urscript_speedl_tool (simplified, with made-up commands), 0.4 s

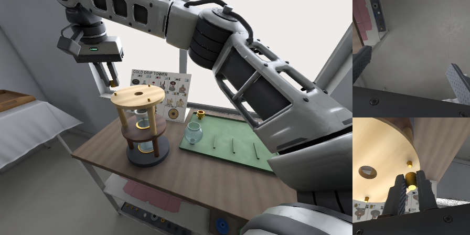R -206 126 385, -4 97 26, -99 0 -16, 17. L -372 -5 2, 0 100 1, -64 1 -77, 110. Base. Head -31 35. Camera 465, 0 57 82, 100 0 0

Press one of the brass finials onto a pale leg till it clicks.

right: speedl(in_tool([0.008, 0.001, 0.013, -0.01, 0.00, 0.00]), a=5)
right: rq_move(238)
left: speedl(in_tool([0.000, 0.000, 0.000, 0.00, 0.00, 0.00]), a=5)
left: rq_move(0)
set_base([0.000, 0.000, 0.000])
set_head([0.00, 0.00])
